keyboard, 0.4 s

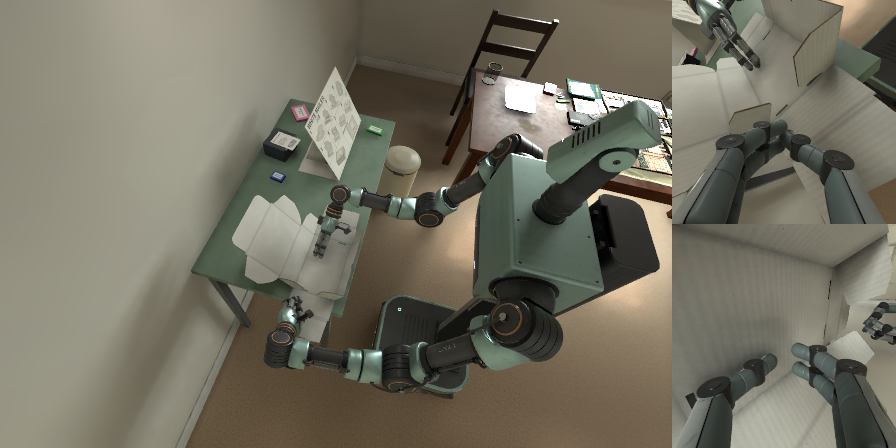R -10 1079 556, -30 69 -66, -18 -72 -67, 15, tips 0 -16 145, 12 16 147, -12 16 147. L -77 1035 338, 13 68 72, 50 58 -64, 0, tips 0 3 145, 12 -4 146, -12 -5 146. Base. Camera 1906, 4 84 53, 100 -5 0

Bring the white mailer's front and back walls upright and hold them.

R> z22 L> d22 f7 s3 q13 l34
